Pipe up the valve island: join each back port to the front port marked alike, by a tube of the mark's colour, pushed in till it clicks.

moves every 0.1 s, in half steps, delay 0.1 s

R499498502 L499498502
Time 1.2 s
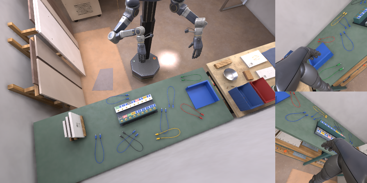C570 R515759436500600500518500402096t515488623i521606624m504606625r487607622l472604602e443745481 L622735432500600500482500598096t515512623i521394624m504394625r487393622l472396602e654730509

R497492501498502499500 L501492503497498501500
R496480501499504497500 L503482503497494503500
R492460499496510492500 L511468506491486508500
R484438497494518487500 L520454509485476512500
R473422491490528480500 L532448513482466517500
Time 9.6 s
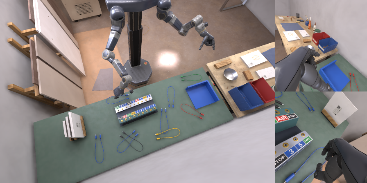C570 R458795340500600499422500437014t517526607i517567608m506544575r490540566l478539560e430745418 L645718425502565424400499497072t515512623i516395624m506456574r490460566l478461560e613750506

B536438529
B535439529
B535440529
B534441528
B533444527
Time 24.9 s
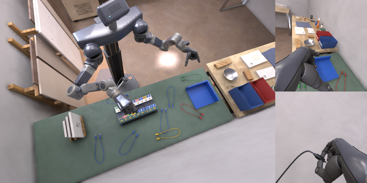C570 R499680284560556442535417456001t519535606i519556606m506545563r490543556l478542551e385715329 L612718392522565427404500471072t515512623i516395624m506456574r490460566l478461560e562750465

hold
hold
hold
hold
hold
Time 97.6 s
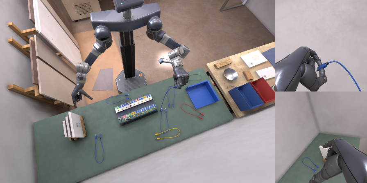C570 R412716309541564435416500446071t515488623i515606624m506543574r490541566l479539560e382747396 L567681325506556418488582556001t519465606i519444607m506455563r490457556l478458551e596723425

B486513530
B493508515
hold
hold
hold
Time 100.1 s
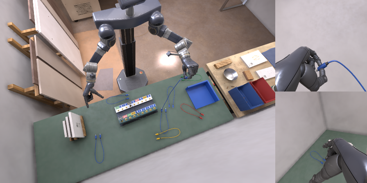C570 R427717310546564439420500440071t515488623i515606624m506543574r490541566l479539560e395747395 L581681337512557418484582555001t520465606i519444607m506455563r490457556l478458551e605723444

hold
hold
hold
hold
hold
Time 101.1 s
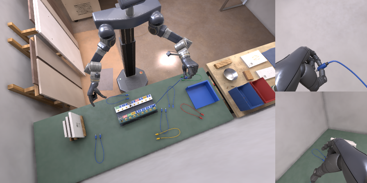C570 R437718312546566441422499438053t515500624i515594626m506543574r490541566l479539560e397748392 L581681337512557418484582555001t519465606i519444607m506455563r490457556l478458551e605723444

R611518525507484513500i500489500e540480455
R617522526509480514500t500501498i500488500e547480455
R617524526509480514500t500508499i500487500e554478454
R616526525509480514500t500511500i500488500e560476455
R616528525509480514500t500511500i500490500e567478459
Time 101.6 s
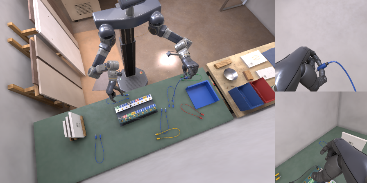C570 R469724320546575453434494425036t515508624i515576625m506543574r490541566l479539560e408743382 L581681337512557418484582555001t519465606i519444607m506455563r490457556l478458551e605723444

R616530525509478514500t500511500i500495500e572480463
R614534524509478514500t500510500i500496500e576482468
R614538524509480514500t500510500e578484473
R611542525509480514500t501504499i501491498m500500499l500500499e581484480
R609546524509480514500t500502500i500499500m500501500l501500500e580488486
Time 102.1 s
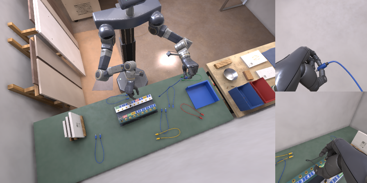C570 R502734327542585469450493414017t515524625i515568626m506543574r490541566l479539560e427738373 L581681337512557418484582555001t519465606i519444607m506455563r490457556l478458551e605723444

R609550524509480514500t500506499i500494499e582490491
R605558524509480514500t501516496i501488496m500500498r500500498l500501498e581494498
R600564524509478514500t500501500i499503500m500500501r500500501l500501500e577498505
R595572521509478514500m500500501r500500501l500500501e574500510
R587580519509480514500l500500501e569504514
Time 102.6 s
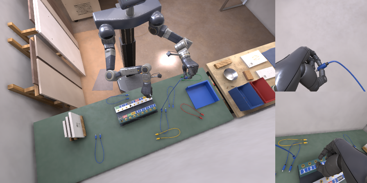C570 R532750333534593484469495405005t516532623i516560624m506544574r490540565l479540559e448736371 L581681337512557418484582555001t519465606i519444607m506455563r490457556l478458551e605723444

R575592517508482511500e560512519
R563598513508482511500e552514521
R544596510506484510500e541518522
R528588508503490506500e530520520
R513564505501494503500
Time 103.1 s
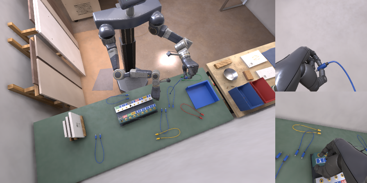C570 R551778338524597496486500401014t515526624i515567625m506544575r490540566l478540559e463740377 L581681337512557418484582555001t519465606i519444607m506455563r490457556l478458551e605723444

R504538502
R499516502
hold
R497500501
hold
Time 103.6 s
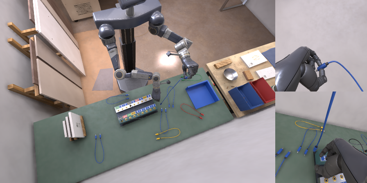C570 R552783338524597496487499401014t515526624i515567625m506544575r490540566l478540559e464742378 L581681337512557418484582555001t519465606i519444607m506455563r490457556l478458551e605723444

hold
hold
hold
hold
hold
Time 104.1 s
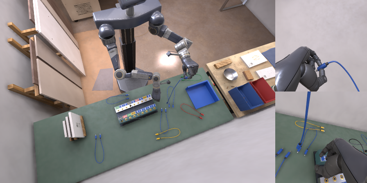C570 R552784338524597496487499401014t515526624i515567625m506544575r490540566l478540559e464742378 L581681337512557418484582555001t519465606i519444607m506455563r490457556l478458551e605723444

hold
hold
hold
hold
hold
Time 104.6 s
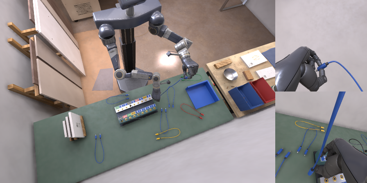C570 R552784338524597496487499401014t515526624i515567625m506544575r490540566l478540559e464742378 L581681337512557418484582555001t519465606i519444607m506455563r490457556l478458551e605723444

hold
hold
hold
hold
hold
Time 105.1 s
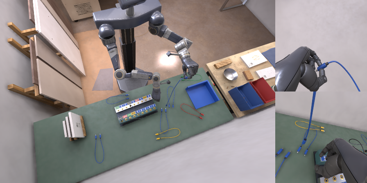C570 R552784338524597496487499401014t515526624i515567625m506544575r490540566l478540559e464742378 L581681337512557418484582555001t519465606i519444607m506455563r490457556l478458551e605723444

hold
hold
hold
hold
hold
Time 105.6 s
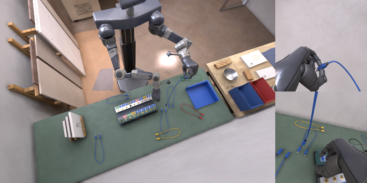C570 R552784338524597496487499401014t515526624i515567625m506544575r490540566l478540559e464742378 L581681337512557418484582555001t519465606i519444607m506455563r490457556l478458551e605723444

hold
hold
hold
hold
hold
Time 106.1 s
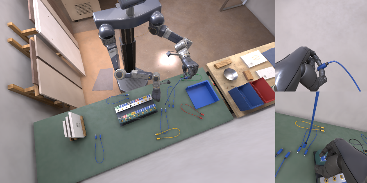C570 R552784338524597496487499401014t515526624i515567625m506544575r490540566l478540559e464742378 L581681337512557418484582555001t519465606i519444607m506455563r490457556l478458551e605723444

hold
hold
hold
hold
hold
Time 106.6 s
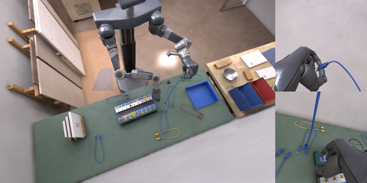C570 R552784338524597496487499401014t515526624i515567625m506544575r490540566l478540559e464742378 L581681337512557418484582555001t519465606i519444607m506455563r490457556l478458551e605723444

hold
hold
hold
hold
hold
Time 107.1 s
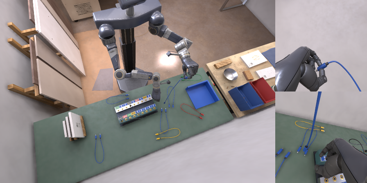C570 R552784338524597496487499401014t515526624i515567625m506544575r490540566l478540559e464742378 L581681337512557418484582555001t519465606i519444607m506455563r490457556l478458551e605723444

hold
hold
hold
hold
hold
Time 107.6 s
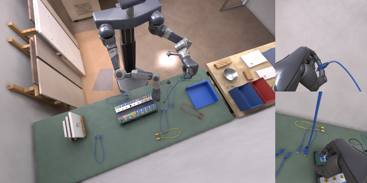C570 R552784338524597496487499401014t515526624i515567625m506544575r490540566l478540559e464742378 L581681337512557418484582555001t519465606i519444607m506455563r490457556l478458551e605723444

hold
hold
hold
hold
hold
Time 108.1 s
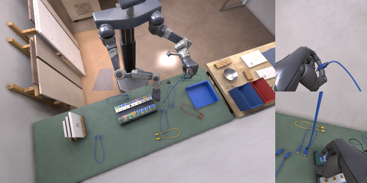C570 R552784338524597496487499401014t515526624i515567625m506544575r490540566l478540559e464742378 L581681337512557418484582555001t519465606i519444607m506455563r490457556l478458551e605723444

hold
hold
hold
hold
hold
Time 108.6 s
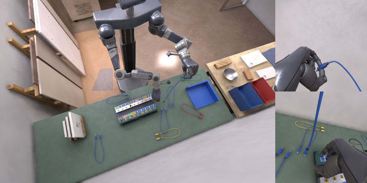C570 R552784338524597496487499401014t515526624i515567625m506544575r490540566l478540559e464742378 L581681337512557418484582555001t519465606i519444607m506455563r490457556l478458551e605723444

hold
hold
hold
R502502496504500497500
R510502490505500496500
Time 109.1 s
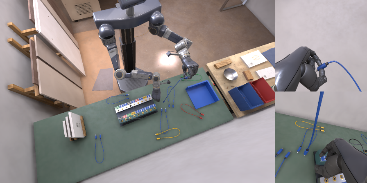C570 R552784338524597497487500401014t515526624i515567625m506544575r490540566l478540559e464742378 L581681337512557418484582555001t519465606i519444607m506455563r490457556l478458551e605723444

R519504481506500492500
R524506476507500490500
R525504479506500492500
R524500485
R521498495501500498500
